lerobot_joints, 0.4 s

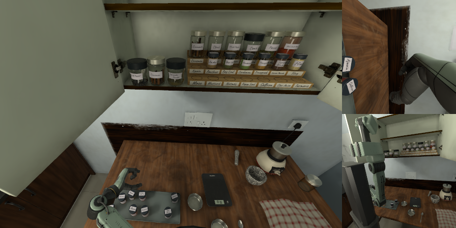R joints -80 4 98 -65 -87 17, 367 369 213, 59 -54 -60, 73 67 12, 41, tips 19 15 149, 19 97 150, 8 53 90, -13 49 79. Torso joints 771. Base. Head 24 38. Camera 109 35 1004, 72 32 -62, 40 -92 0
{"j1.pos": -80.4, "j2.pos": 3.6, "j3.pos": 97.6, "j4.pos": -64.8, "j5.pos": -87.4, "j6.pos": 16.5, "grip.pos": 35, "thumb_x.pos": 19.4, "thumb_y.pos": 15.1, "thumb_z.pos": 148.5, "index_x.pos": 19.4, "index_y.pos": 97.2, "index_z.pos": 149.9, "middle_x.pos": 7.7, "middle_y.pos": 52.6, "middle_z.pos": 89.6, "ring_x.pos": -13.4, "ring_y.pos": 48.8, "ring_z.pos": 79.4, "t1.pos": 771.2, "forward.pos": 0.0, "left.pos": 0.0, "turn_left.pos": 0.0, "pan.pos": 23.8, "tilt.pos": 38.0}

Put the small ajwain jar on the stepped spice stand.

{"j1.pos": -86.0, "j2.pos": 11.2, "j3.pos": 75.0, "j4.pos": -67.7, "j5.pos": -91.0, "j6.pos": 30.5, "grip.pos": 35, "thumb_x.pos": 19.7, "thumb_y.pos": 14.9, "thumb_z.pos": 148.5, "index_x.pos": 19.4, "index_y.pos": 97.6, "index_z.pos": 149.9, "middle_x.pos": 7.4, "middle_y.pos": 52.7, "middle_z.pos": 88.9, "ring_x.pos": -13.4, "ring_y.pos": 49.0, "ring_z.pos": 78.9, "t1.pos": 771.3, "forward.pos": 0.1, "left.pos": 0.0, "turn_left.pos": 0.0, "pan.pos": 23.8, "tilt.pos": 38.0}
